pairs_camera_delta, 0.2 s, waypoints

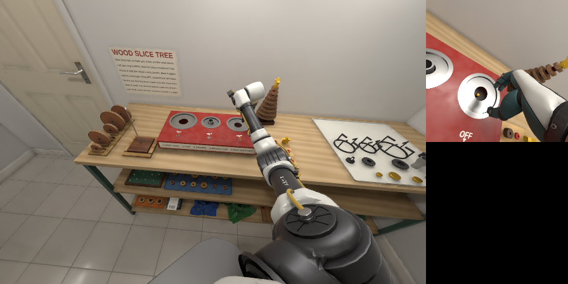R 172 -143 825, -4 72 70, 17 -68 71, 48, tips 15 15 125, 24 78 125, 6 79 126, -10 40 66, -22 40 59. Base. Head -36 41. Camera 611, 4 -71 -70

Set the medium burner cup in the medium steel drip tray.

position x=-1 y=+0 z=-1 rotation rx=+0.3 ry=-0.4 rz=-0.3 grip=+1 thumb thumb_x=+0 thumb_y=+0 thumb_z=+0 index index_x=+0 index_y=+0 index_z=+0 middle middle_x=+1 middle_y=+0 middle_z=+0 ring ring_x=+0 ring_y=+0 ring_z=+0 little little_x=+0 little_y=+0 little_z=+0 | base forward=-3 left=-25 turn_left=-1.9
